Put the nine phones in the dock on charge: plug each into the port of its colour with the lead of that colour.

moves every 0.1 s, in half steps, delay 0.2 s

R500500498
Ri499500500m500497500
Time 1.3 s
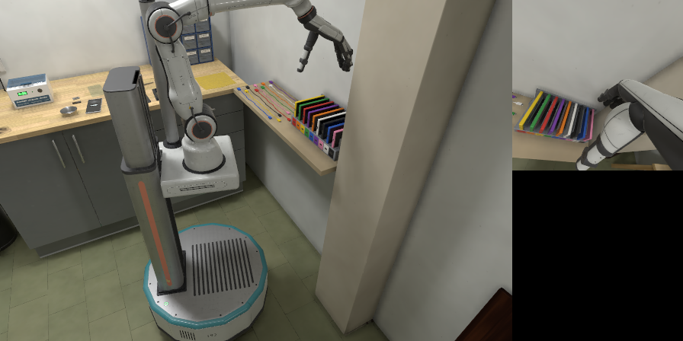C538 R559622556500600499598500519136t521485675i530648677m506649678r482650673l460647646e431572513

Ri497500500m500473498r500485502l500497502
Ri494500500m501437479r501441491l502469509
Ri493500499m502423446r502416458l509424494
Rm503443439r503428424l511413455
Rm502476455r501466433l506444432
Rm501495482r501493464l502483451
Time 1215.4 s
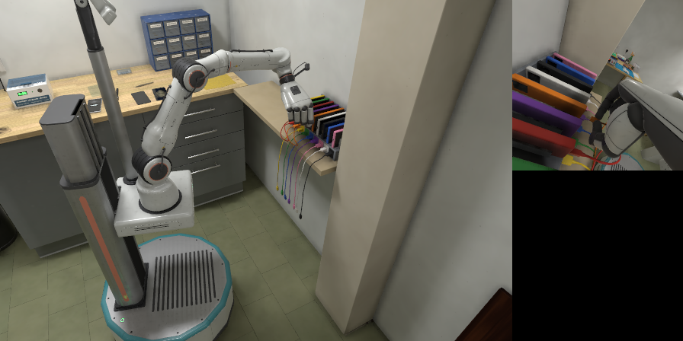C538 R549689560516599496535491407000t524553654i526577656m510564589r486560580l469559572e441619529

R508500501
hold
hold
hold
Rt503518491i504481487r499501499
hold
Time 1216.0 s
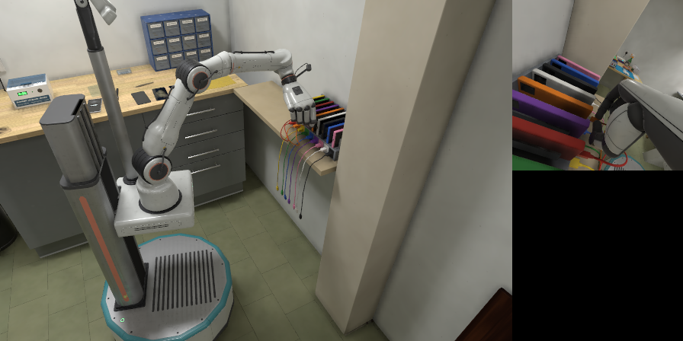C538 R552690562518598494535488407000t524553654i526577656m510564589r486560580l469559572e444621531

hold
hold
hold
R498498496
hold
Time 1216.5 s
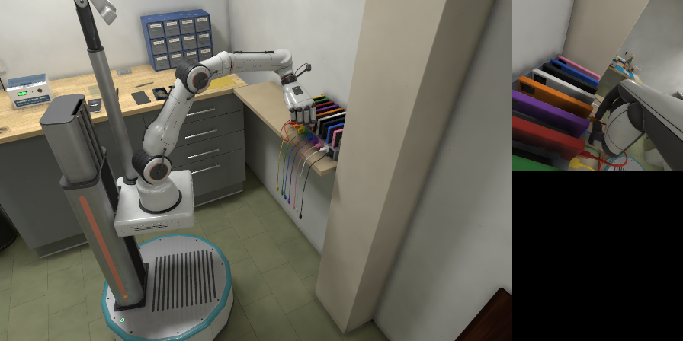C538 R552690562518598495535488407000t525553654i527577656m510564589r485561579l469559572e444621531

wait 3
R500498498
R502498500
R504498500
R504498500
R502498500
hold
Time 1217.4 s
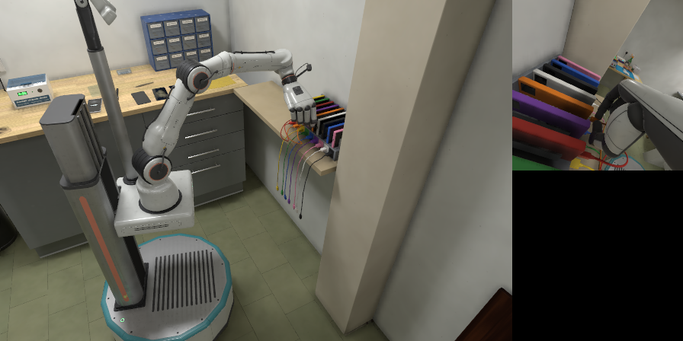C538 R553690562518598494535488407000t525553654i527577656m510564589r485561579l469559572e444622531

hold
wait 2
R500496500
R498496498
R498496498
hold
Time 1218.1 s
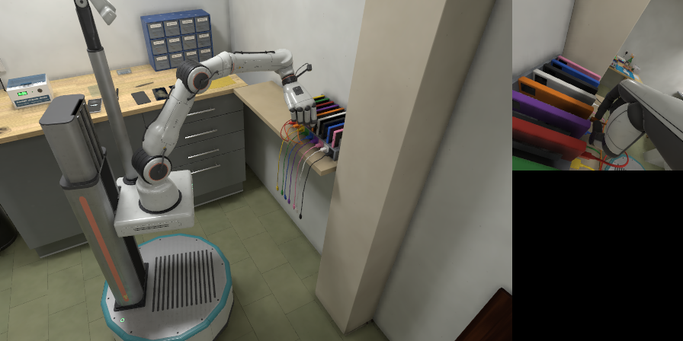C538 R553690562518598495534489407000t524553654i527577656m510564589r485561579l469559572e444622531

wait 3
R498496500
hold
R498496500
hold
hold
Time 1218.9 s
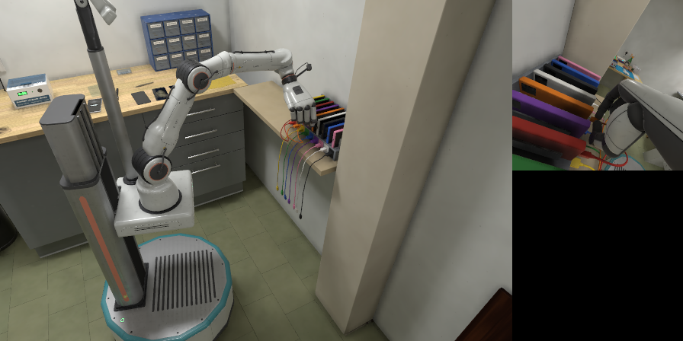C538 R552690562518598495535488407000t524553654i527577656m510564589r485561579l469559572e444622531

hold
hold
R498498498
R498500498
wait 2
R498498498
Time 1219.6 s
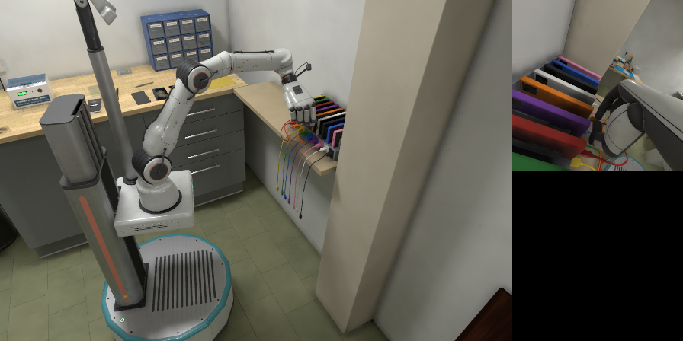C538 R552690563518598495535488407000t524553654i527577656m510564589r485561579l469559572e444622531

hold
hold
R500500496
R500502496
R500502496
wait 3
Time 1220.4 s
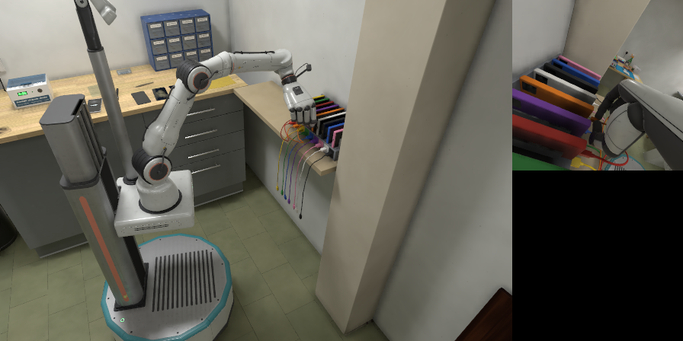C538 R552690562518598495535488407000t524553654i527577656m510564589r485561579l469559572e444622531

hold
R500498496
R500500494
hold
hold
hold
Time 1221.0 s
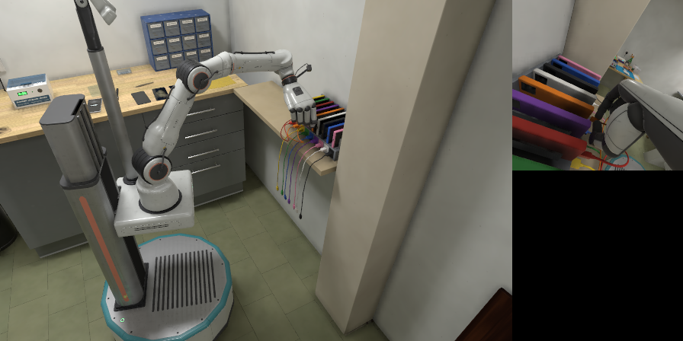C538 R553690562518598495535488407000t524553654i527577656m510564589r485561579l469559572e444622531

hold
hold
R500498498
R502498500
hold
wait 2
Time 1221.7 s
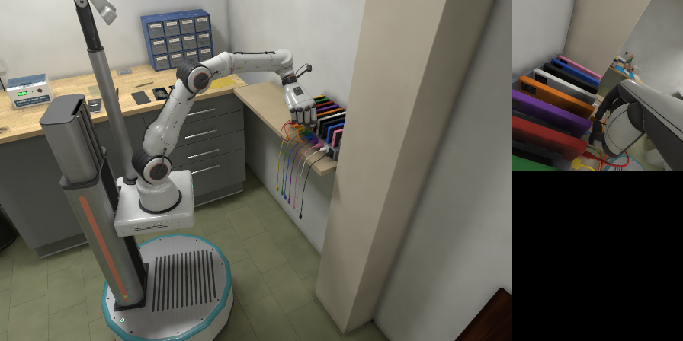C538 R553690562518598495535488407000t524553654i527577656m510564589r485561579l469559572e444622531

hold
hold
R504498500
R506498500
Rt504518492i504480486r500501500
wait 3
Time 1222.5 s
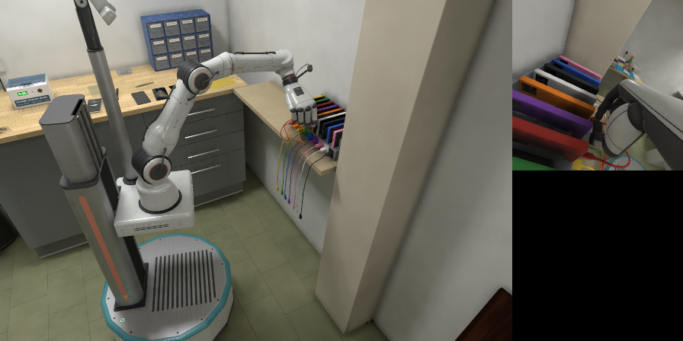C538 R553691562518598495534489407000t524553654i527577656m510564589r485561579l469559572e445622531

hold
R504498502
R508498501
hold
hold
hold
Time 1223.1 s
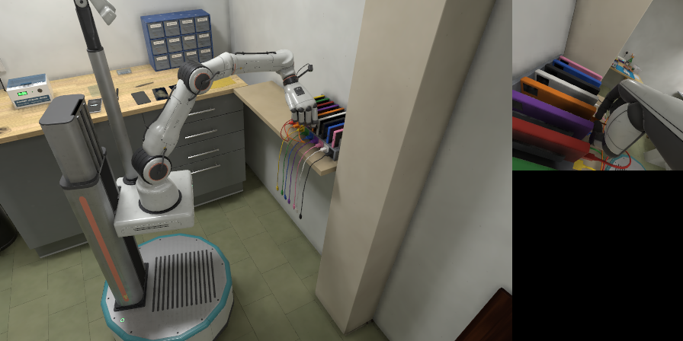C538 R554691562518598495534489407000t524553654i526577656m510564589r486561579l469559572e445623532

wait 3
R498498498t502509497i502489494
R494498497t499500500i500499500
R494496497t500499500i500501500
Rt500498500i500502500
R498494498t500498499i500502499
R498492498t500497499i500503499
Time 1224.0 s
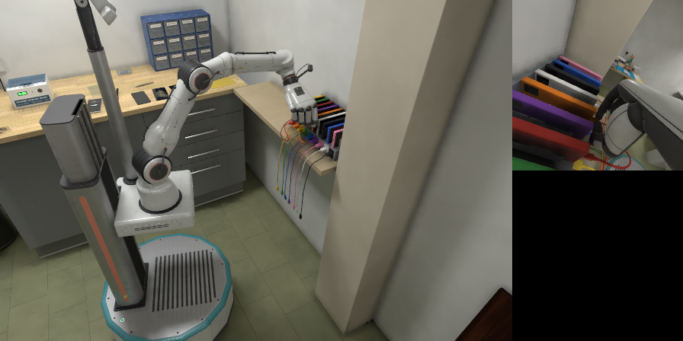C538 R554691562518598495535488407000t524552654i526578657m510564589r486561579l469559572e445622531

R496486496t500494500i499508500m500499506r500497504l501498504
R494482495t501496500i499507500m499499508r500496505l500498504
R494484495t501498501m499499508r500497509l501497508
R492486495m499500509r500499505l500499505
R483484493m500499507r500500504l501500505
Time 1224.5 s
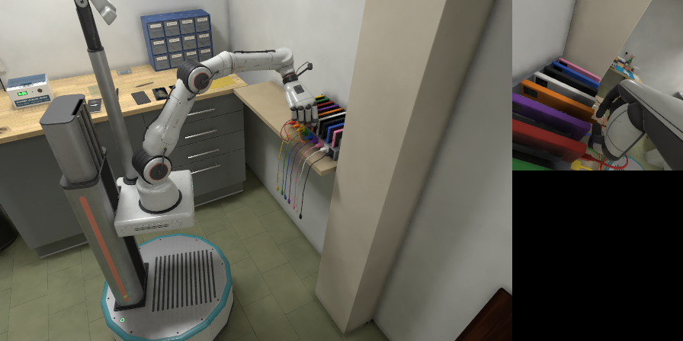C538 R553688562518598495535488407006t524546654i526586656m509563594r486558583l469558575e444622531

R469480490t500498500i500502500m500498505r500500503l501500502
R449478486502500498500m500500503l501500502
R430480482504500496500m500501503r500500503l500500502
R410488479504498496500m500501502r500500503l500500502
R396500480502498498500t500499500i499501500r500500503
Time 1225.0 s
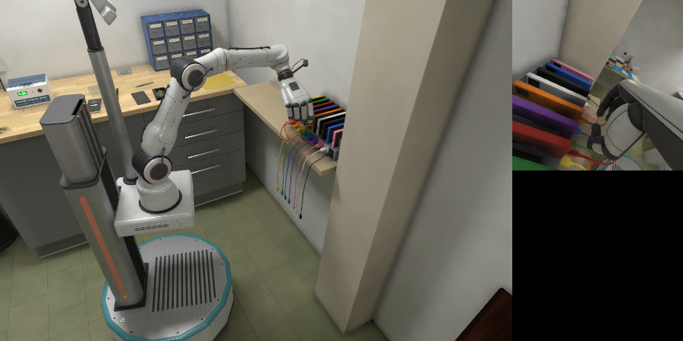C538 R547684560519598495535489407008t525545655i525588656m509561603r486557590l470556582e438617528

R384518481500496500500l501499501
R378534482496494502500l501499501
R382550486488490505500
R397564490483486509500
R413576497475482514500
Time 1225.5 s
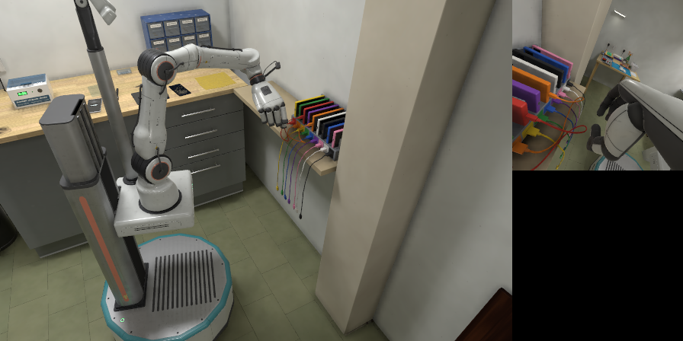C538 R519687555522597497538489408011t525544654i525590657m509562605r486557594l470556584e417606514

R432580504469478517500
R452586508463472517500
R467592511459468519500
R475596516458466522500
R483594517457466520500
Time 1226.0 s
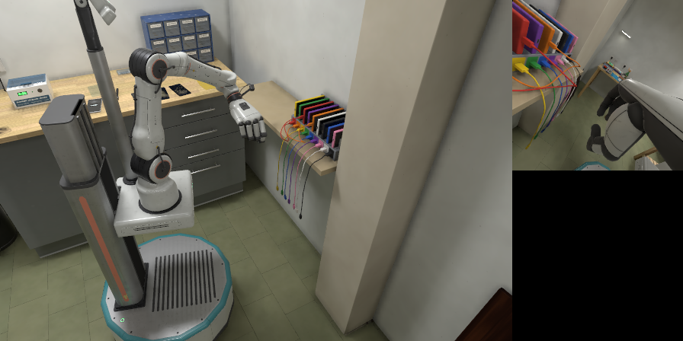C538 R497707553516596477556472422011t525544654i525590657m509562605r486557594l470555585e413606516

R487594515455464520500
R489594515455464520500
R497592516457464520500
R503592516457464520500
R509586513461466519500
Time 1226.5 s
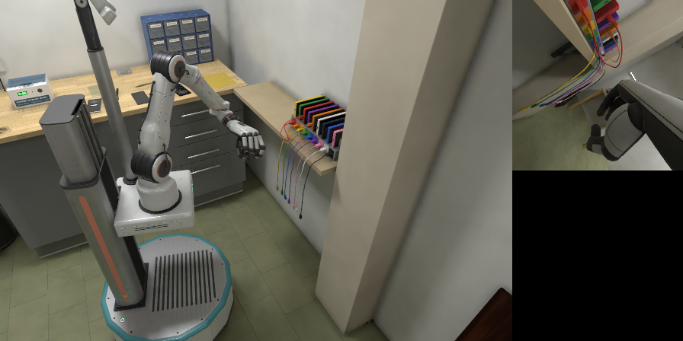C538 R492732556513580442582459461011t525544654i525590657m509562605r486557594l470555585e423617540

R515574511465470517500
R519558509473474514500
R517544507479478510500
R512528503486486505500
R508516501494492504500
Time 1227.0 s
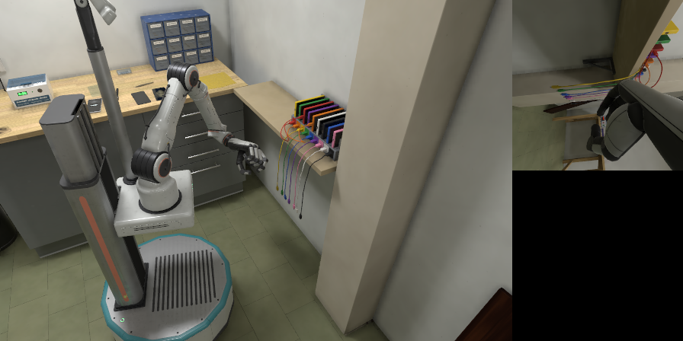C538 R496752559522557421594466502011t525544654i525590657m509562605r486557594l470555585e429634559

R504506502500496502500
hold
hold
hold
R500498498500500500500
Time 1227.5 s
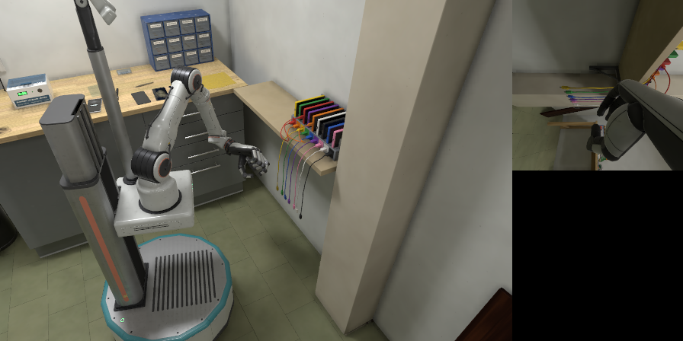C538 R498757560526551418595470511011t525544654i525590657m509562605r486557594l470555585e430638562

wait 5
R500498500
hold
hold
R500500498
hold
R502504500498498500500
R508512503494494502500
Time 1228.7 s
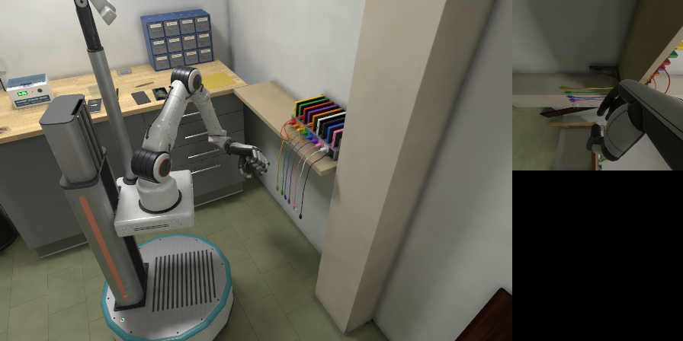C538 R498757560526551418595470511011t525544654i525590657m509562605r486557594l470555585e430638562

R519528510486490505500
R532546519479484510500
R544562526471476512500
R553574530467470515500
R553578530467470515500
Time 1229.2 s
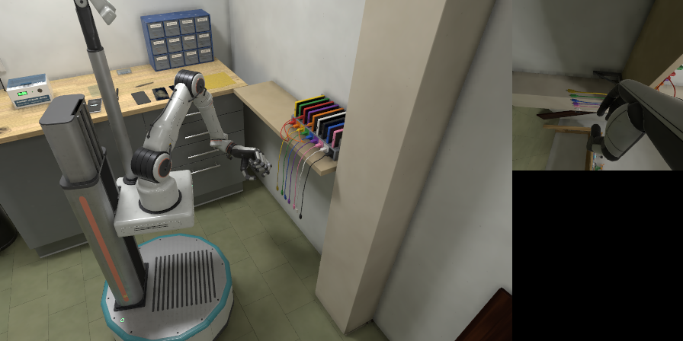C538 R502763563531544416594475521011t525544654i525590657m509562605r486557594l470555585e433645567

R546570526469472515500
R538554521477476512500
R525534512487484507500
R513518507492490503500
hold
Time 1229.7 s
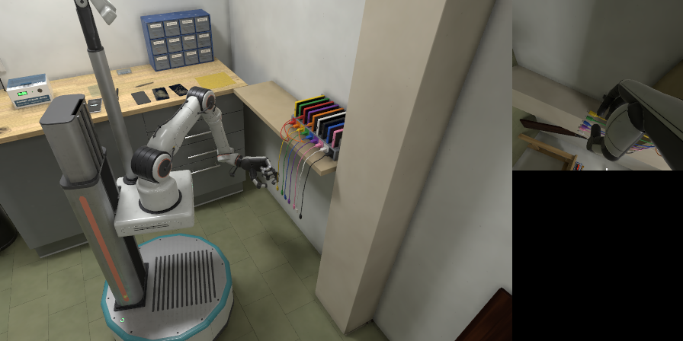C538 R516780571546523414588497547011t525544654i525590657m509562605r486557594l470555585e440666574

R500500500
hold
R500498498
hold
hold
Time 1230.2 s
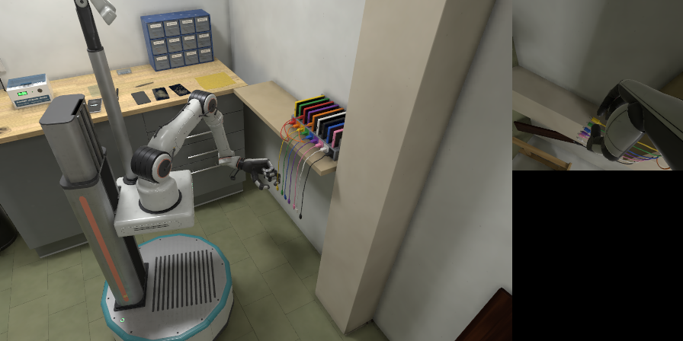C538 R518782572550520416586500551011t525544654i525590657m509562605r486557594l470555585e441669574

R506496498502500500500
R512492495
R519490490502500498500
R525490488502500496500
R523492482
R516496481
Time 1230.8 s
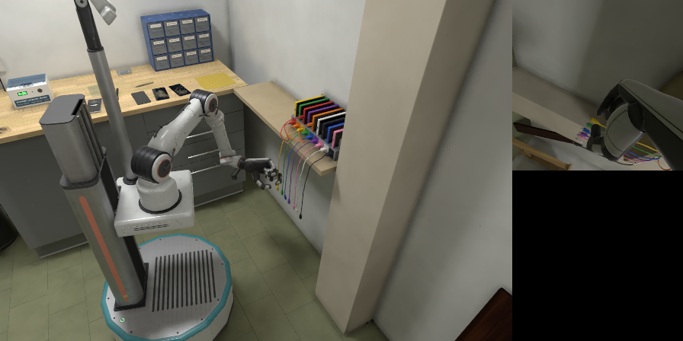C538 R521781571550521416586499551011t525544654i525590657m509562605r486557594l470555585e443668573

R510498481502500500500
R507498485
hold
hold
Rt500503500i501497500
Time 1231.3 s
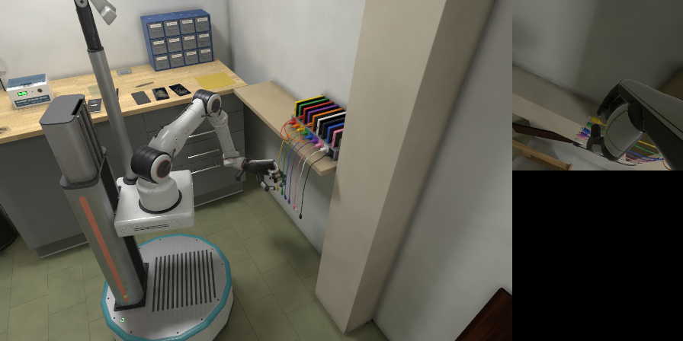C538 R525781567550522416586497550011t525544654i525590657m509562605r486557594l470555585e446667571

Rt500505500i501495500
hold
Rt500503500i500495500
Rt500502500i500495500
Ri500495500
Rt500503500i501495500
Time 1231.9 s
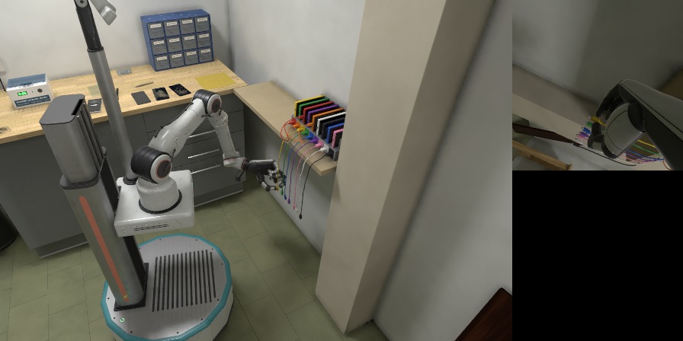C538 R525781567550521416586497550004t525549654i526585657m509562605r486557594l470555585e446667571

Rt500503500i501495500
Rt500504500i501495500
Rt500504500i500494500
Rt501506497i501493496m500500498r500500498l500500499
Rt502513493i503487491m500500495r500500496l501500496
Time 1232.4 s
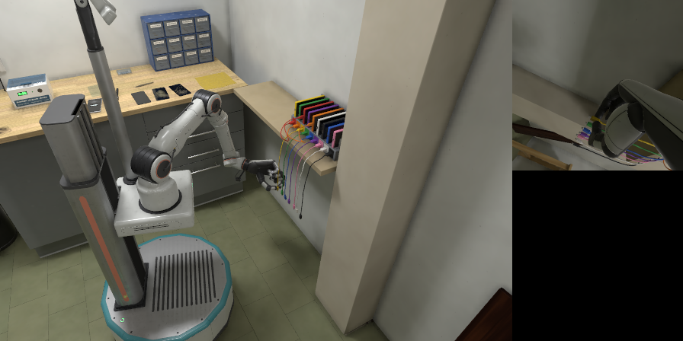C538 R525781567550521416586497550000t525552655i526579657m509562605r486557594l470555585e446667571

Rt503519488i504482486r500500496
Rt502518490i503483488m500500495r500500496l501501496
Rt502519491i502481489m500500496r500500496l501501496
Rt503519491i503482490m500500496r500500496
Rm500500496r500501496l500501497
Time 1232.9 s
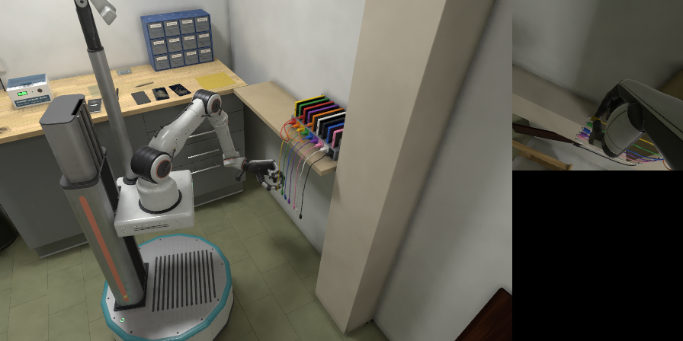C538 R525781567550521416586497550000t525554653i527576656m509562600r486557590l470556581e446667571

R498496498m500500496r500501496l500501497
R494494495m500500496r500501496l500501497
R485488491504502498500m500500496r500501496l500501497
R473478486508506495500
R460468483512508495500m500501497r499502498l500501498
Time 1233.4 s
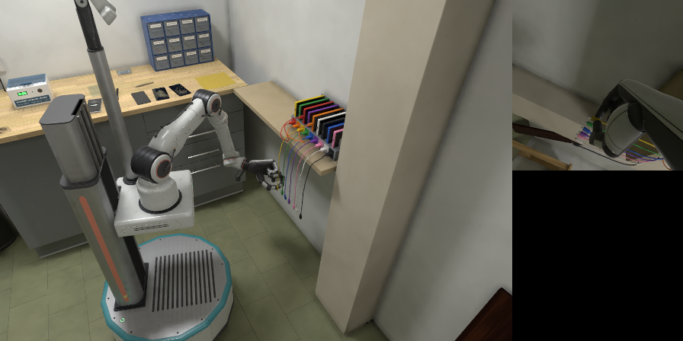C538 R525780567550521416586497550000t524554654i526576656m509562593r486558583l470558575e446666571

R448458478516512495500
R440446475519518492500
R436436473527524488500m500501499r500502499l500501499
R438428475533528485500
R444422478537532485500
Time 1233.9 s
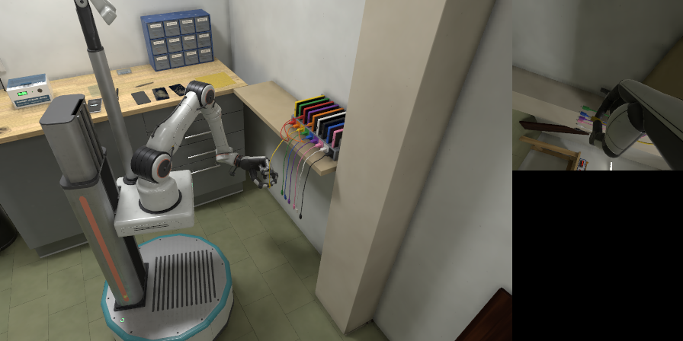C538 R513772561544530415590487542000t524554654i526576656m509563589r486559580l469559573e440655569

R450418482541536485500
R459414485543540482500
R465410487545540480500
R473408490547540482500
R479406494547540482500
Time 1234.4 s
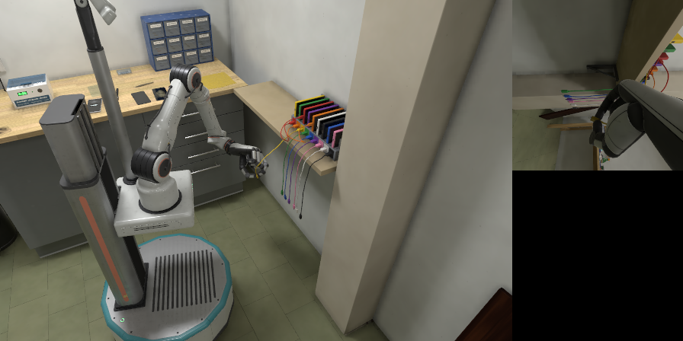C538 R498753556526556422593465506000t524554654i526576656m509564589r486561580l469560572e430633558

R486402499547540482500
R492400503545540482500
R498400504545540482500
R502400506545540480500
R505400510545538480500
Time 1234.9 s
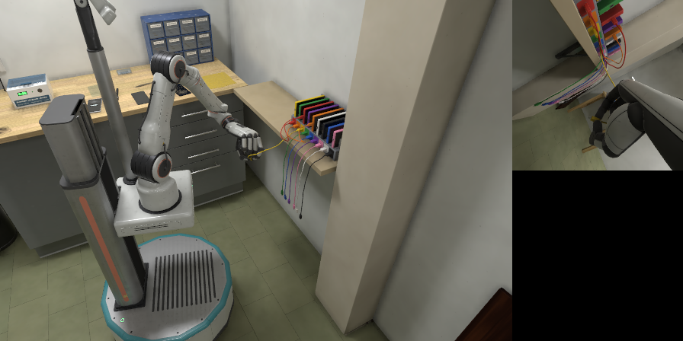C538 R492729556514583447581459457000t524554654i526576656m509564589r486561580l469560572e421614536

R509402511543536482500
R522402518541534485500
R536408525537530487500
R553416534529524488500
R566424541523520490500
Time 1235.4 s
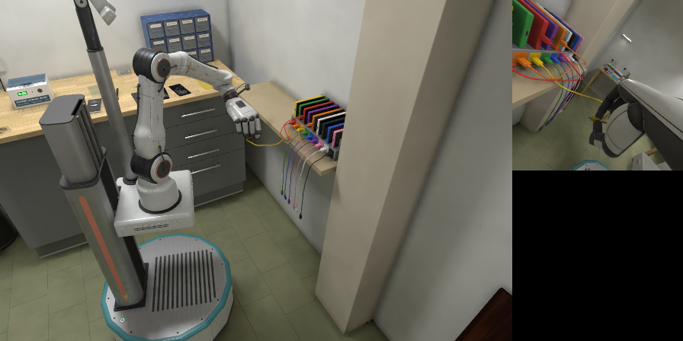C538 R494704561516597481553475419000t524554654i526576656m509564589r486561580l469560572e414607518

R581440554517516493500
R589458561512510495500
R592480565508506497500
R583496561506502498500
R569510555504500498500
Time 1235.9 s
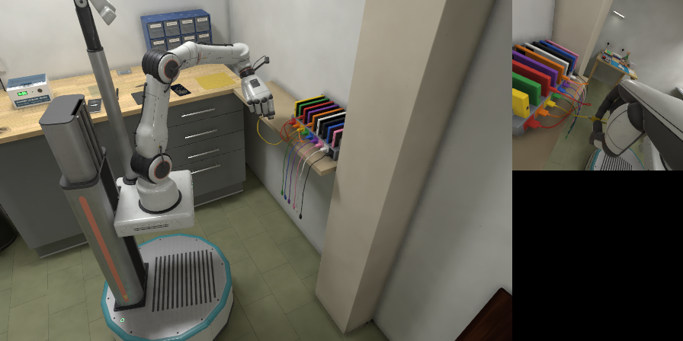C538 R513686576521598498537490407000t524554654i526576656m509564589r486561580l469560572e422610525

R556518548502498500500
R541520535
R528516522
R515510513
R506506505
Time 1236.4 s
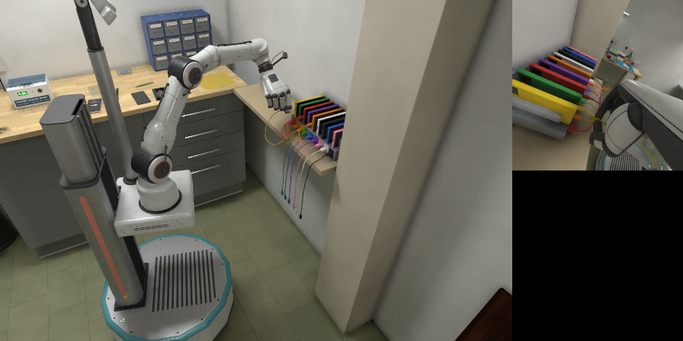C538 R530688590520598499535492407000t524554654i526576656m509564589r486561580l469560572e436622540

hold
hold
hold
hold
hold
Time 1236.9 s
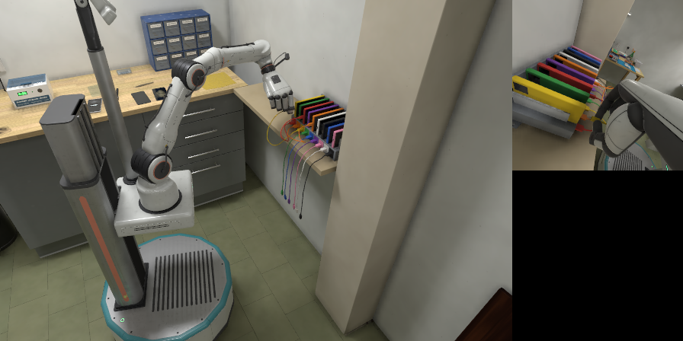C538 R533690592521598500535492407000t524554654i526576656m509564589r486561580l469560572e438624542

R506500502500504500500
R512502503500510498500
R514506505500512498500
R512504505500510500500
hold
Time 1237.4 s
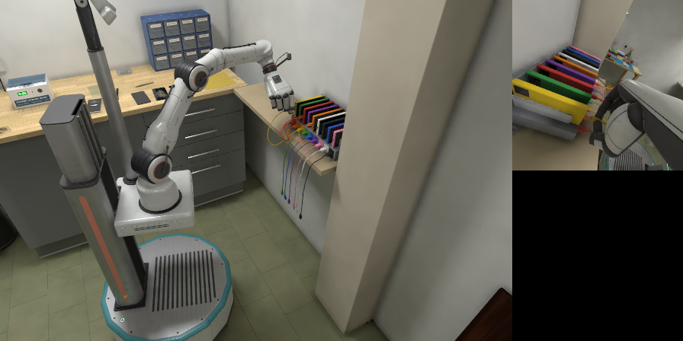C538 R534690593522598499531492405000t524554654i526576656m509564589r486561580l469560572e440626544

hold
hold
hold
R500498498
hold
Rt505519490
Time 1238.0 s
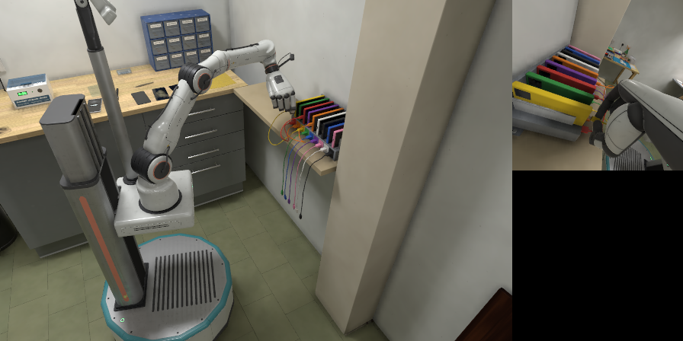C538 R536691594521598498528492404000t524554654i526576656m509564589r486561580l469560572e442630546

hold
hold
hold
hold
R496498496
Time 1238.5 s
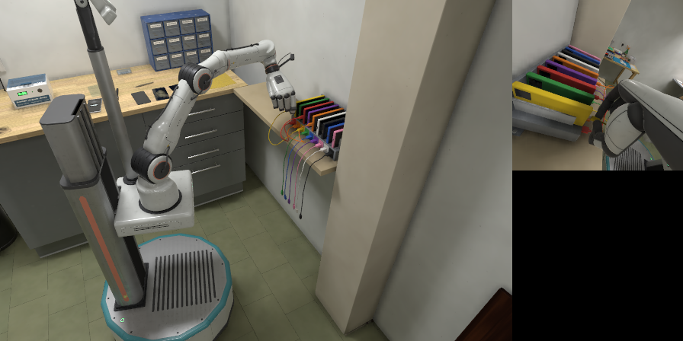C538 R536691594521598498528492404000t525554654i526576656m509564589r486561580l469560572e442630546

hold
R498496498
hold
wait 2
R498498496500496500500
R500500498500490500500
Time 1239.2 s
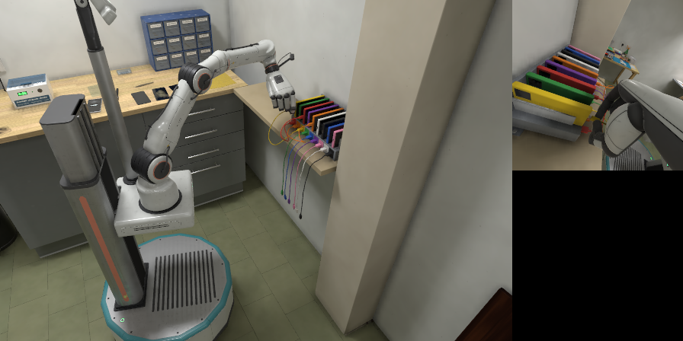C538 R536691594521598498528492404000t525554654i526576656m509564589r486561580l469560572e442630546

R500498498500488498500
R498498498500488498500
R498496498502492500500
hold
hold
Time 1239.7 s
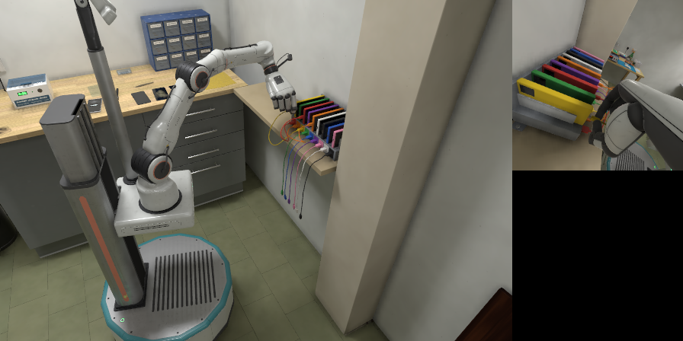C538 R536691594522598499536491407000t525554654i526576656m509564589r486561580l469560572e440627544

hold
hold
R502498498
R504498498
R504500498
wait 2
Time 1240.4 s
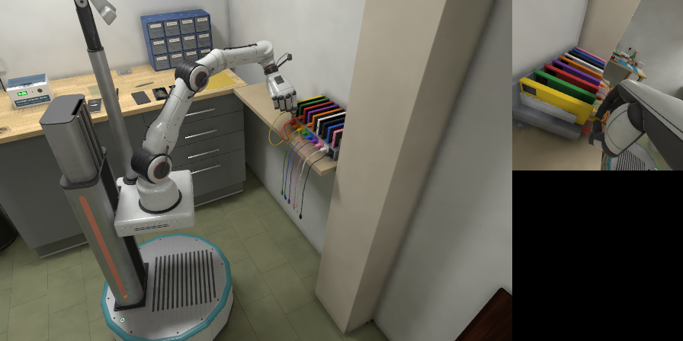C538 R537691594521598500537492407000t525554654i526576656m509564589r486561580l469560572e440627544

hold
hold
hold
R502496498
R504496500
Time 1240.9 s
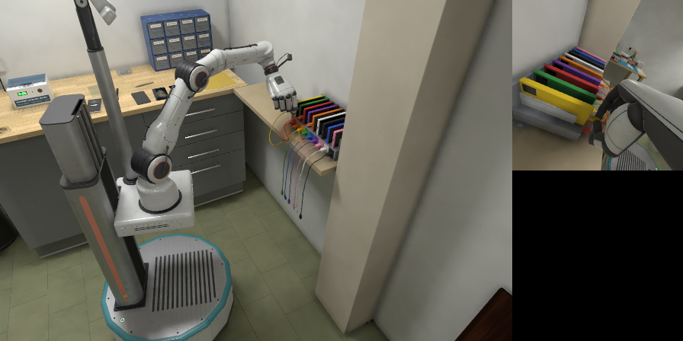C538 R537691594522598500537492407000t525554654i526576656m509564589r486561580l469560572e440627544

hold
R506496500
hold
hold
R504498498
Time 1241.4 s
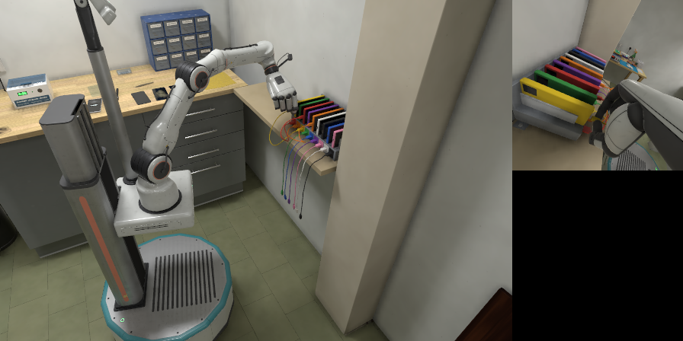C538 R537691594521598500536492407000t524554654i526576656m509564589r486561580l469560572e441627544

hold
hold
hold
R506496500
R508496501
hold
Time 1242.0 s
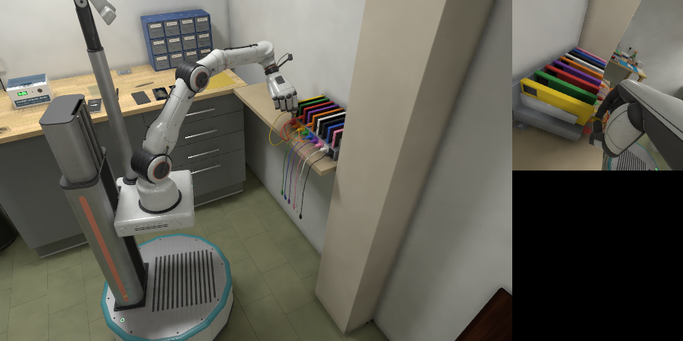C538 R537691594522598500536492407000t524554654i526576656m509564589r486561580l469560572e441627544

R506498500
hold
hold
hold
R506498500
hold
